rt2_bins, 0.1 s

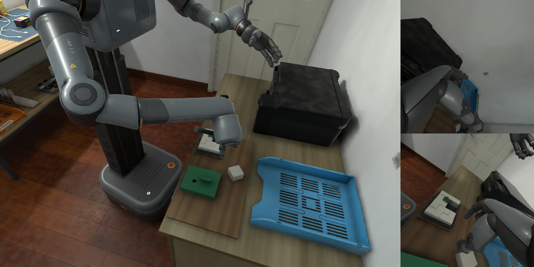R 550 -70 93, -1 1 -100, -6 100 2, 36, tips 17 11 124, 27 83 125, 6 44 75, -13 41 66. L 544 199 355, 45 -89 -10, -80 -45 41, 96, tips 17 13 122, 29 -106 123, 6 -107 125, -18 -107 121. Base. Camera 711 -608 718, -32 63 -71, 87 48 4

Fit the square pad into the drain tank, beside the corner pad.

0 136 124 128 128 128 96 160 128 128 128 128 128 128 128 128 128 128 128 128 128 128 128 128 128 128 0 128 128 128 128 128 128 128 128 128 128 128 128 128 128 128
